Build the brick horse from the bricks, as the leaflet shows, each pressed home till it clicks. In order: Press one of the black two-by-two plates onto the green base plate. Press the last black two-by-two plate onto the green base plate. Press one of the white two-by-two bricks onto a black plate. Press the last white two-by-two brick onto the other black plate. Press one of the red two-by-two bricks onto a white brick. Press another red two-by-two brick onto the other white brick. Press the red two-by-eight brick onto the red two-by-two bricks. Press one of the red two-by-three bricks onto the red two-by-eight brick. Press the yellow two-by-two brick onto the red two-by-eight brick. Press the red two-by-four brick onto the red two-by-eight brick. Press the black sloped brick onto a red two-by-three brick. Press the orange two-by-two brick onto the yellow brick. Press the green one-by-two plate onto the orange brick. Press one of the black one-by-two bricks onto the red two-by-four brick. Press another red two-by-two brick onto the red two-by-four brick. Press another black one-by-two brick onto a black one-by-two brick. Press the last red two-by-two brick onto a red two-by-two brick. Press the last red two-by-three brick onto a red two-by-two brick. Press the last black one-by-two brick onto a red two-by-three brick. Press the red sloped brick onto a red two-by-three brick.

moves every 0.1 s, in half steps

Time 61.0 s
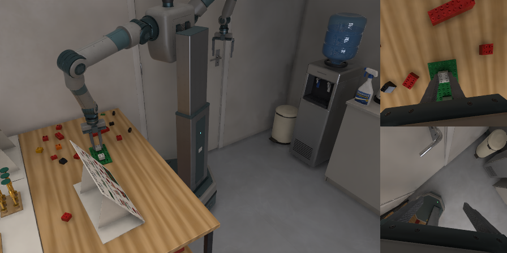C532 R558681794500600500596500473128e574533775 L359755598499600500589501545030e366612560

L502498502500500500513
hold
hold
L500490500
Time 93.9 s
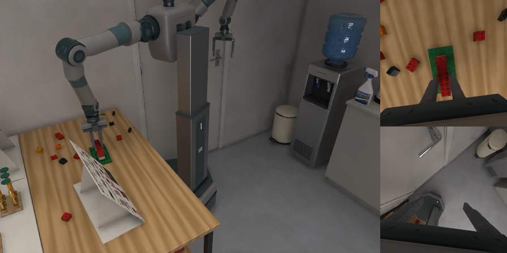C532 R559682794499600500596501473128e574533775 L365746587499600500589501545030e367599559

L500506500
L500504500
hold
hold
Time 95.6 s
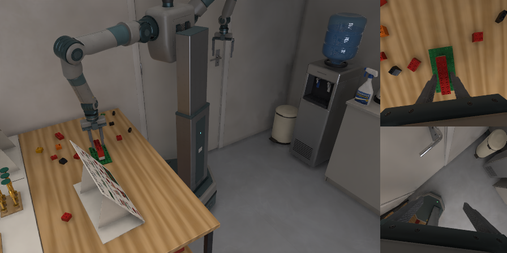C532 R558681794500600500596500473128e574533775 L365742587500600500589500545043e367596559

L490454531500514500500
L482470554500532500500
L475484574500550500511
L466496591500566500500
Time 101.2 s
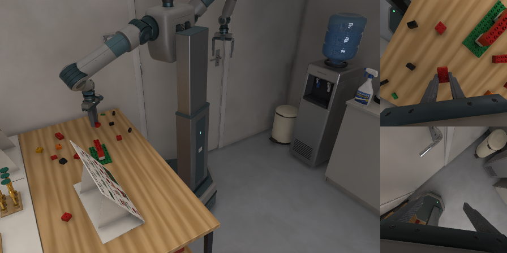C532 R558682794500600500596500473128e574533775 L346741639499600500472500404030e360628569

L547468384500546498500
L547472384500546500500
L547476384500546500500
L549480383500546500500
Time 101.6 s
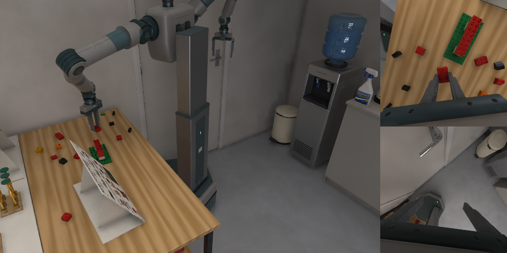C532 R558682794500600500596500473128e574533775 L353737622499600500450500414030e365609561

L549482383500546498500
L549486383500546498500
L549490383500546498500
L549492383498544500500
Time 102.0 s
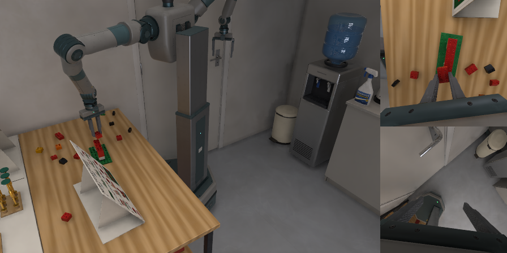C532 R558682794500600500596500473128e574533775 L361734600500600500426500433030e367593559

L547496384498542500500
L545498390498540500500
L539506407500528498500
L530512430500518498500
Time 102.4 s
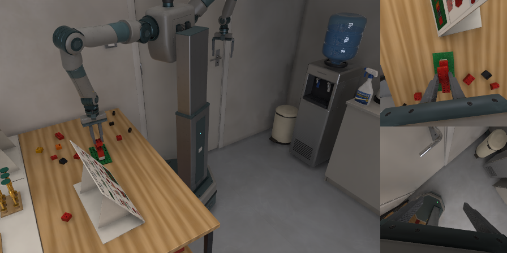C532 R558682794500600500596500473128e574533775 L368734581500600500413500451030e369585558

L517516458
L508516481
hold
hold
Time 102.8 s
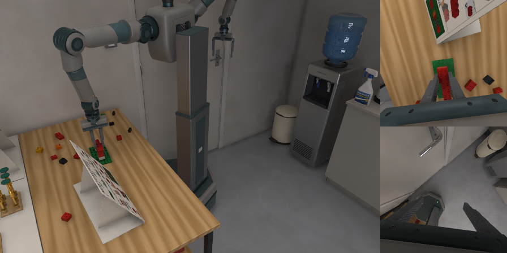C532 R558681794500600500596500473128e574533775 L371737576501600500411501454030e369587558

hold
hold
L500500502500500502500
hold
L498504502
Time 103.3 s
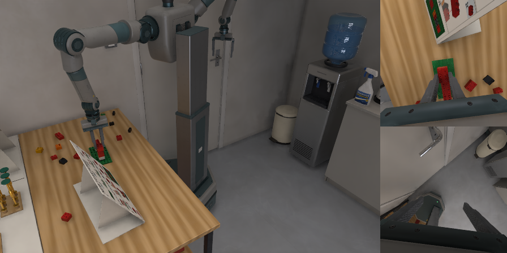C532 R558682794500600500596500473128e574533775 L371737576500600500411500454030e369587558

L497508504
L498510502
L498506502
hold
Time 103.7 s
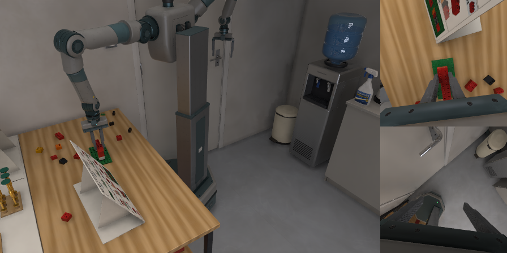C532 R558682794500600500596500473128e574533775 L370739576500600500411500454030e369589558

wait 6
L500500502
hold
hold
L500500502
L500502502
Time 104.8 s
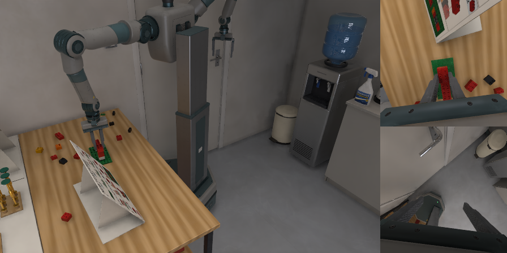C532 R558682794500600500596500473128e574533775 L370739576500600500411500454030e369589558

hold
L500504502
L500506502
L502510502
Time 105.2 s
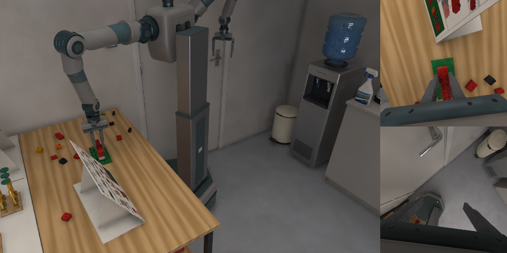C532 R558682794500600500596500473128e574533775 L370740577500600500411500454030e369590558

L502516502
L500524502
hold
hold
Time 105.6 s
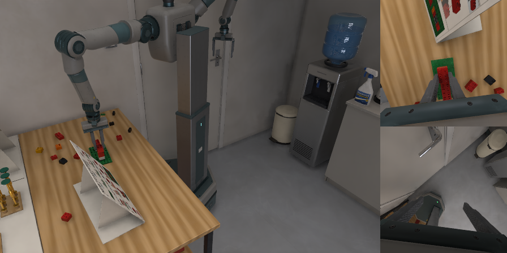C532 R559682794499600500596501473128e574533775 L370740577499600500411499454030e369590558

L500516502
L500510502
L500508502
hold
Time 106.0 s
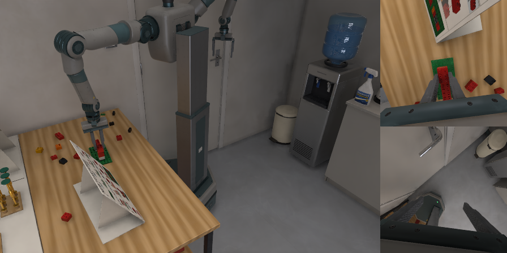C532 R559682794499600500596501473128e574533775 L370740577500600500411500454030e369590558

hold
hold
L502500502
L502494500
L502492500
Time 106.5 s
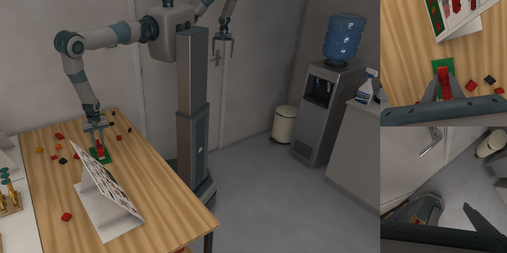C532 R558682794500600500596500473128e574533775 L370739577500600500411500454030e369590558

L502492498
L502496500
L502500500
L500504500
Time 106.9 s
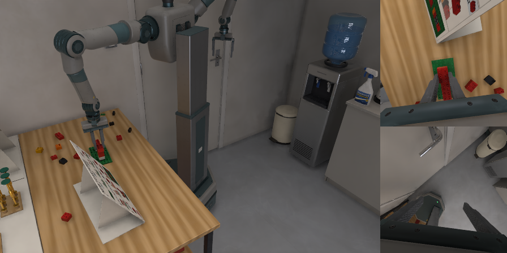C532 R558681794500600500596500473128e574533775 L370739576500600500411500454030e369589558

L500506500
L500508500
L500510500
L500516502
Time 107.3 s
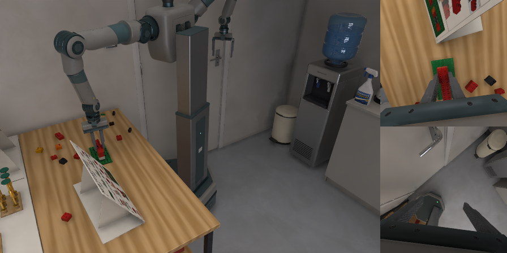C532 R558681794500600500596500473128e574533775 L370740576500600500411500454030e369590558

L500524502
L500524502
L500518502
L500510502
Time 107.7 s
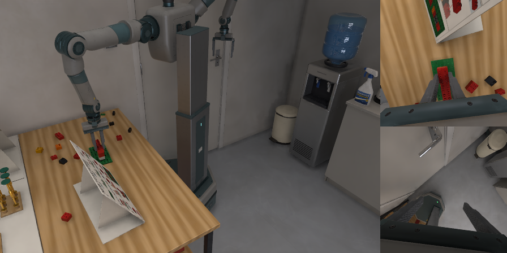C532 R559682794499600500596501473128e574533775 L370741576499600500411499454030e369591558

L500502502
L500500502
hold
hold
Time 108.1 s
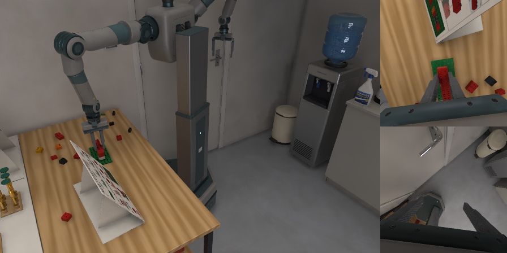C532 R558681794500600500596500473128e574533775 L370741576500600500411500454030e369591558

hold
L500500502500502500514
L500500502500502500513
hold
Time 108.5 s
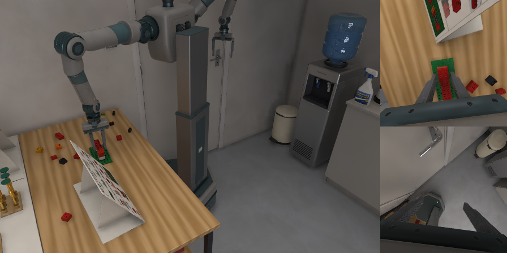C532 R558681794500600500596500473128e574533775 L370741576500600500411500455044e369591558

hold
L500494500
L498472500
L492450501500496500500
L477446507500488500500
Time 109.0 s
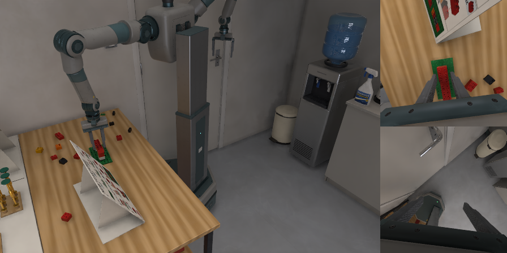C532 R558681794500600500596500473128e574533775 L370739576500600500411500455043e369587558

L457458509500476500500
L433478516502456500500e491482509
L416492518502436500511
L402500522502420500500
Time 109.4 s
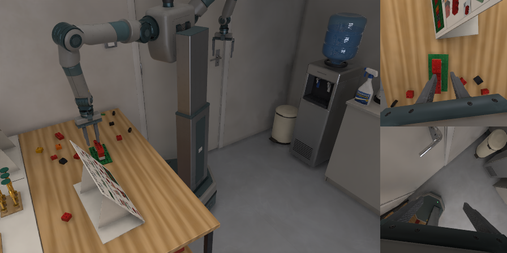C532 R558682794499600500596501473128e574533775 L361732578500600500423500436054e368583560

L398504520500412500500
L396504520500410500500
L396506522500408500500
L396508522500408502500
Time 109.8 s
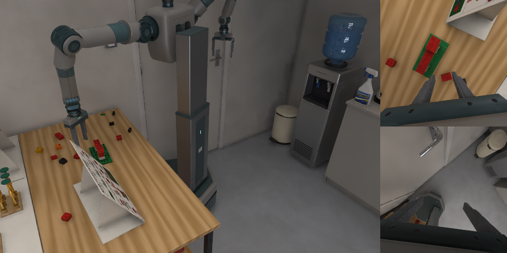C532 R558681794500600500596500473128e574533775 L343733582500600500465500406054e366587560

L396510524502408502500
L396512522500408502500
L394514523500408500500
L396518522500408500500
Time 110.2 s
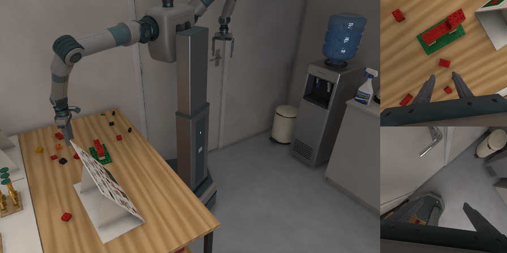C532 R558681794500600500596500473128e574533776 L325736586500600500518500402054e365598560

L396520522500408502500
L396524522500408502500
L396526522500408502500
L396530520500410502500
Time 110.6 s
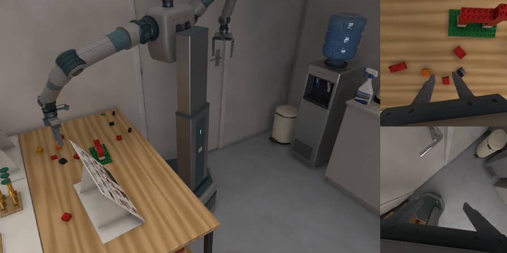C532 R558681794500600500596500473128e574533776 L308740590500600500566500425054e363614563

L396532520500410502500
L396534520500410502500
L396534522498410500500
L398536520498414500500
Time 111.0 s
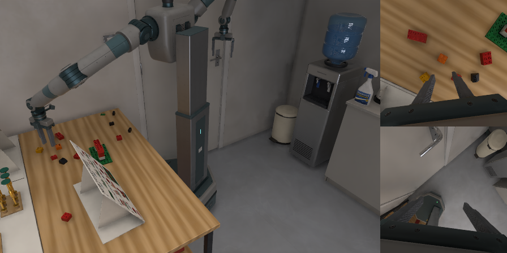C532 R558681794500600500596500473128e574533776 L290745593500600501595500469054e358633572

L404536520498422502500
L415532516498444502500
L431524514496468502500
L457514509496486502500
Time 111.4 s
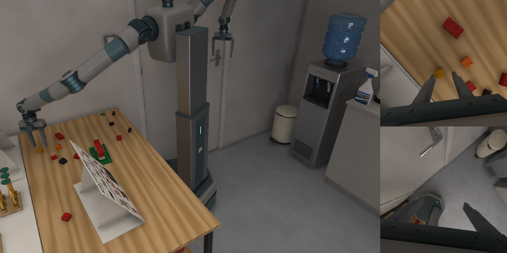C532 R558681794500600500596500473128e574533776 L275751597501600502600499506054e350645589

hold
hold
hold
hold
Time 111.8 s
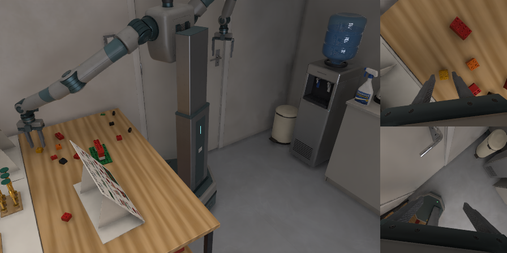C532 R558682794500600500596500473128e574533775 L272752597500600500600500508054e348647593

hold
hold
L502516498
L503532494
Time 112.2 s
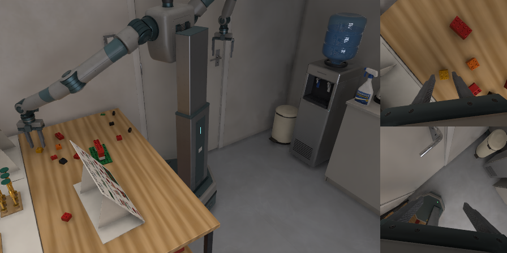C532 R558681794500600500596500473128e574533775 L272753597500600500600500508054e348647594

L503536496
L502528496
hold
hold
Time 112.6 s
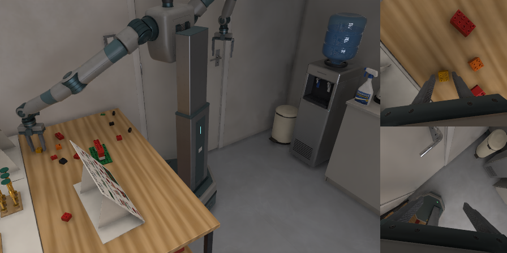C532 R558681794500600500596500473128e574533775 L272758596500600500600500508054e347650598

hold
L502498500
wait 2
L502498500500500500460
L502498500500500500460
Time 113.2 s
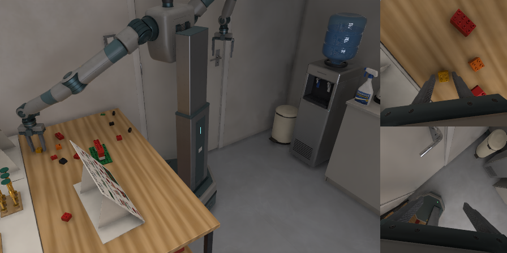C532 R558681794500600500596500473128e574533775 L272758596500600500600500508054e347650599

L502498500500500500460
L502496500500500500490
L504482500500500500490
L508458499500500500490
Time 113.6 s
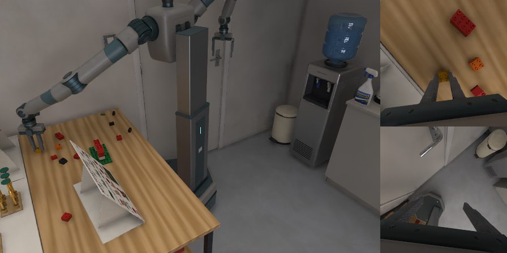C532 R558682794500600500596500473128e574533775 L272758596500600500600500508030e347650598

L524440495
L553434492502496500500
L583438490502492500500
L611442489502488500500
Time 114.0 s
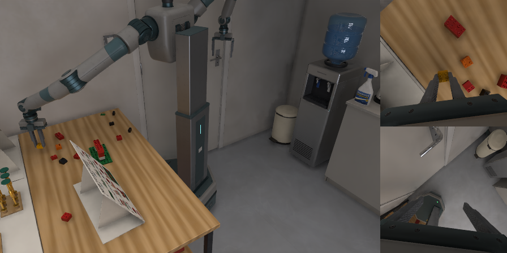C532 R558681794500600500596500473128e574533775 L279748595499600499600501510030e353641582

L628446489502484500500
L636448488502482498500
L638452490504482498500
L639456487503482496500
